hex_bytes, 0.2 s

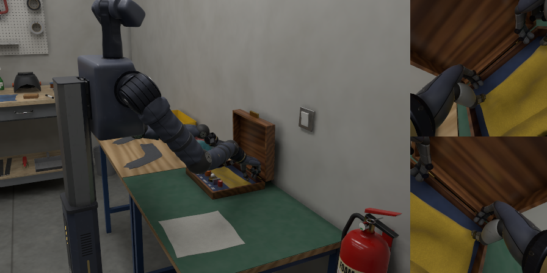R 223 740 1656, 15 98 9, 82 -17 54, 20, tips 15 29 124, 24 64 125, 6 64 125, -10 40 66, -21 39 60. L 128 737 1823, 17 99 5, -94 17 -29, 19, tips 15 -30 125, 24 -64 125, 6 -64 125, -9 -40 66, -22 -39 59. Camera 1607, 0 31 95, 100 -1 0

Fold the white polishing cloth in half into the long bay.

8028186D2800800800C9E8008008008008008008008008008008008008008008008077DF6D4800800800CBC800800800800800800800800800800800800800800800
